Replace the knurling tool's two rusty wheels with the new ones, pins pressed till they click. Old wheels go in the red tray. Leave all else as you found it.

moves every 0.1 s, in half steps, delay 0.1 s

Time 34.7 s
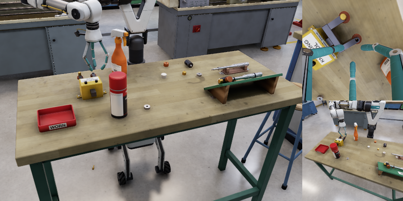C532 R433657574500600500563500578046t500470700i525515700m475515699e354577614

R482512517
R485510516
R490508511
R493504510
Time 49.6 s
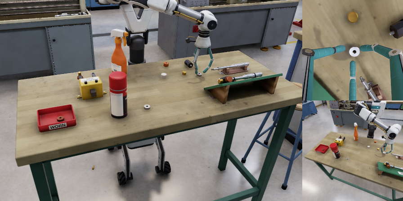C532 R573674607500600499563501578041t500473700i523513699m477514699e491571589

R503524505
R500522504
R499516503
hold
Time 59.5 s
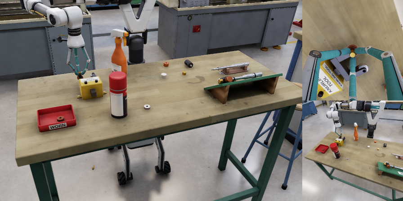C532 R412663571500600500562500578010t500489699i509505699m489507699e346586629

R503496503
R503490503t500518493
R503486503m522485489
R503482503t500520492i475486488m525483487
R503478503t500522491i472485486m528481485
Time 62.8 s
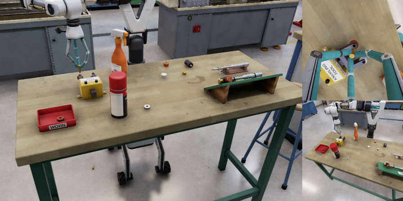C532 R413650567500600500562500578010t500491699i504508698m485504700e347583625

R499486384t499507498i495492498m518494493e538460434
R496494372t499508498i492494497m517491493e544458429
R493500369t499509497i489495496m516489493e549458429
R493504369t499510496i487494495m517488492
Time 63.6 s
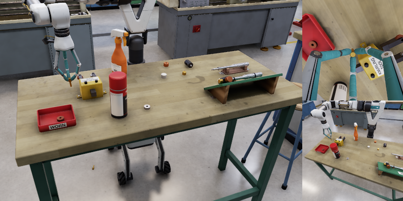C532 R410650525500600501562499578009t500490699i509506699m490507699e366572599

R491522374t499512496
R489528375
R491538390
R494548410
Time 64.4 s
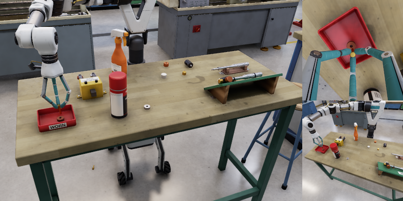C532 R408664492500600501562499578009t500490699i509506699m490507699e391579580

R502504504
hold
hold
hold
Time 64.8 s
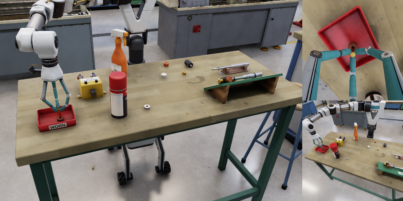C532 R408665492500600500562500578009t500490699i509506699m490507699e391580580

hold
hold
R501494506
hold
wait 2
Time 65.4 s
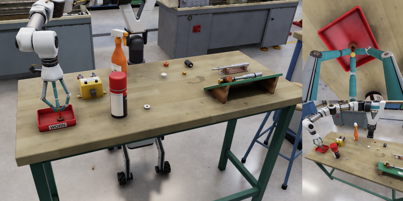C532 R408665492500600500562500578009t500490699i509506699m490507699e391580580

R503496505
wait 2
R503504505
R503512505500502500500
R503516505
R502514504t499512496i485493494
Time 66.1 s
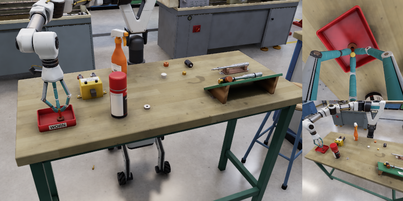C532 R408667492500600500563500578009t500490699i509506699m490507699e391581580

R502510504
R502506504
R503502505
hold
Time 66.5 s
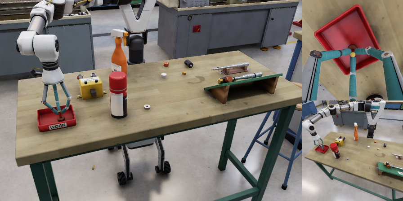C532 R408669492500600500563500578009t500490699i509506699m489507699e391582580

hold
hold
R502498504t499509497i489494496m514491494
Rt500503499i496498499m505497498
Rt500499500i501500500m499500500
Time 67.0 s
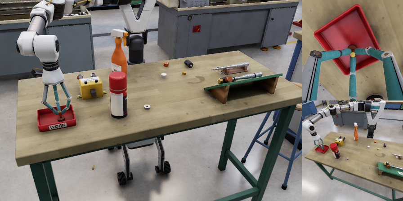C532 R408669492500600500563500578010t500490699i509506699m489507699e391582580

Rt500499500i501501500m499501500
Rt500498500i502501500m499501500
R503496505t500500499i500500499m501500500
R503480505t500497500i502501500m498501500
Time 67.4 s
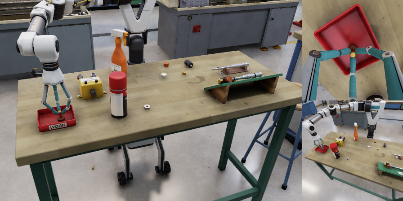C532 R408669492500600500563500578014t500488699i511507699m487508699e391582580

R502460508t500491500i508504500m492504500
R502440523t500485501i513507501m487507501e482466513
R503432545t500486500i512507500m489506500
R504436582t500492500m494503500
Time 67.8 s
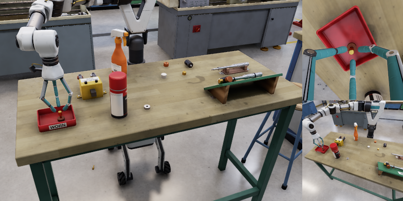C532 R408662494500600500563500578041t500473699i522513700m476514700e387576582

R507448611
R507460631i501500500
R509470639
R510476643
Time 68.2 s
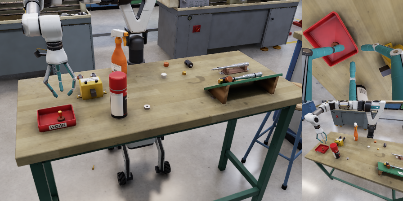C532 R409654514500600499563501578046t500471699i525515699m475515699e370572595

R510482643
R510486643
R510490643
R512492642
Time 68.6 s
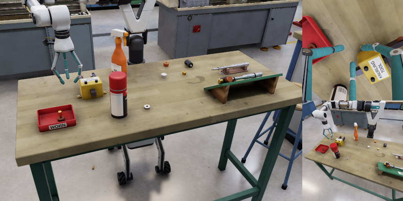C532 R410652538500600499563501578046t500471699i525515699m475515699e357576610

R512496642502500499500
R511504640
R509512635
R509530610
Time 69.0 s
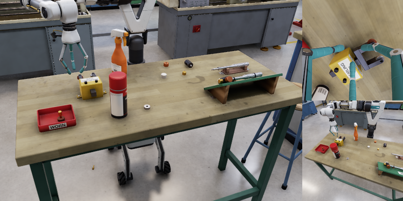C532 R412652558500600499563501578046t500471699i525515699m475515699e350581620

R506546581
R505560548
R504566522t500502500i498499500m502499500
R502560508t500504500i496498500m504498500
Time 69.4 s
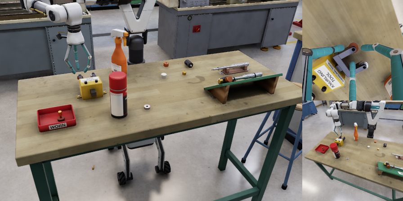C532 R412662571500600500563500578045t500471699i525515699m475515699e345586630

R502548504t500504500
R501528502t500504500i496498500m504498500
R502512504t500504500i496498500m504498500
Rt500504500i497498500m504498500
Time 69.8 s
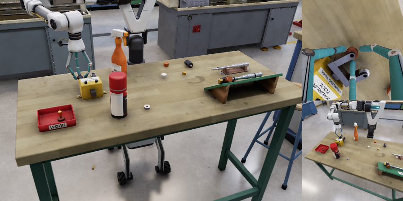C532 R412669571500600500563500578034t500477699i520512699m480512699e346587629

Rt500504500i497498500m504498500
Rt500504500i497498500m504498500
Rt500504500i497498500m504497500
Rt500501500i499499500m502499500
Rt500505498i493496497m507496497
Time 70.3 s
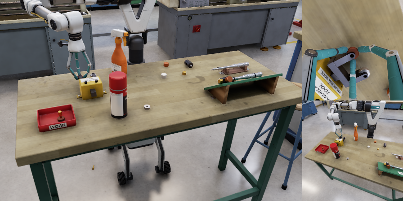C532 R412669571500600500563500578027t500480700i518511700m483510700e346587629

R503498501t500509497i488493496m512493496
Rt500511497i486492495m513492495
R503498501t500510497
R503498501
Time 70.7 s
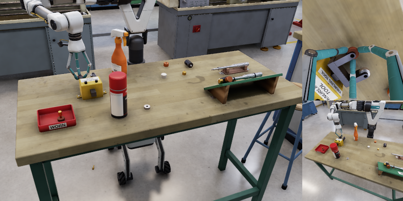C532 R413669571500600500563500578025t500481699i517510699m484510699e346587629

hold
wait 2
R497498517
R491496533e490522540
R484494547
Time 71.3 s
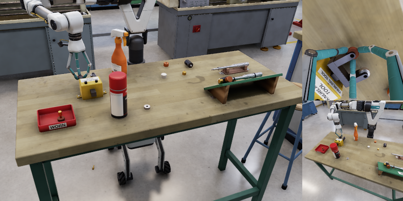C532 R412669573500600500563500578025t500481699i517510699m484510699e345587631

R479490549
R468478532
R459460508
R455444468
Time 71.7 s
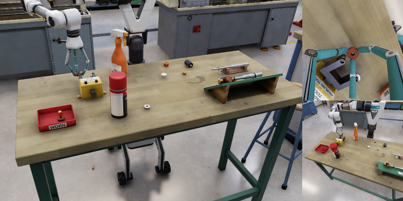C532 R407666578500600500563500578025t500481699i517510699m484510699e342592640

R454436433
R461438401
R471446384
R480456375
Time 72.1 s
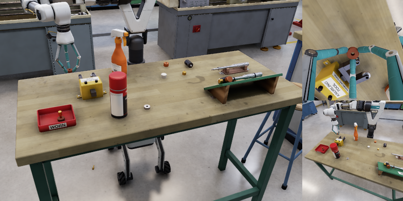C532 R400656564501600500563499578025t500481699i517510699m484510699e344588633

R489466371
R497476369
R504486369e554450407
R507492367e562450405
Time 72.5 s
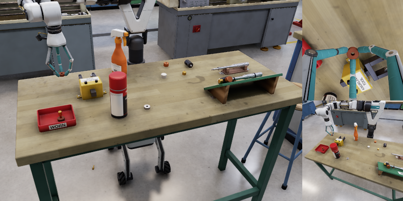C532 R398652542501600501563499578025t500481699i517510699m484510699e352580617

R509496366
R512502367
R512510369
R515514370
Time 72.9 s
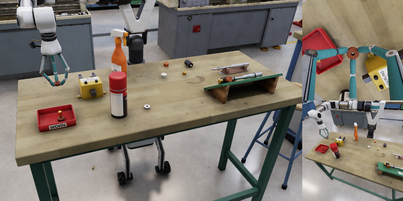C532 R399652521500600501563499578025t500481699i517510699m484510699e361574605

R513520371
R512526373
R509534379i488491495
R506544398
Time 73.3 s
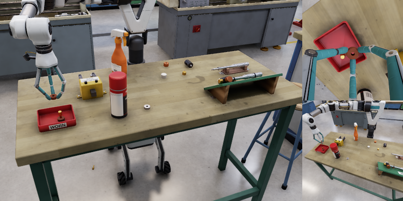C532 R401657496501600501563499578025t500481699i517510699m484510699e385575584

R501552425
R499550459
R498542486
R500524500
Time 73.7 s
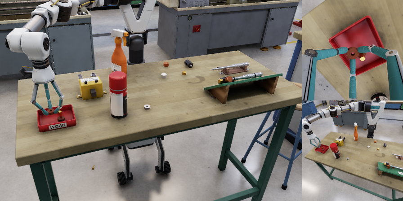C532 R401666485501600501563499578025t500481699i517510699m484510699e401585576

R501510506
hold
hold
hold
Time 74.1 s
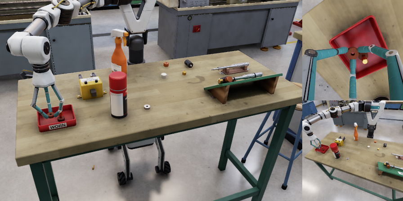C532 R401668485500600500563500578025t500481699i517510699m484510699e401586576

hold
R501502511
R500508513
R500518513
R501524511
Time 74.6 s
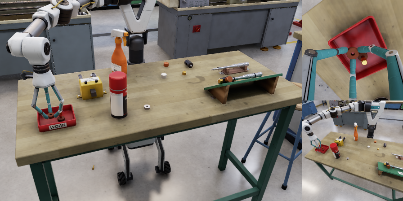C532 R401670486500600500563500578025t500481699i517510699m484510699e399586576

R503528507
R503528507
R503524507
R502522508
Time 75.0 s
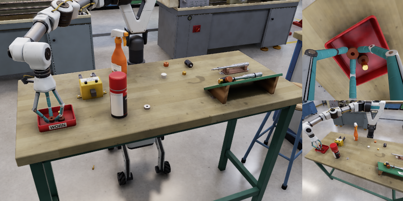C532 R401675486500600500563500578025t500481699i517510699m484510699e400589576

hold
R503504505
hold
hold
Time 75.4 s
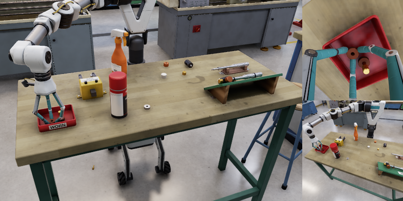C532 R401677485500600500563500578025t500481699i517510699m484510699e401590576

Ri487493496m512492495
hold
hold
hold
